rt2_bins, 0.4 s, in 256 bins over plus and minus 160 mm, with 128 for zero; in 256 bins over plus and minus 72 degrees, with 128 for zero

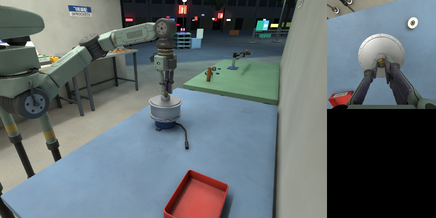R 662 288 974, 0 0 -100, 47 88 0, 18. Base. Camera 851 -433 1234, -24 87 -43, 96 26 0

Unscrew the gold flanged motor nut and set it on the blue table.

0 128 128 128 128 128 126 195 128 128 128
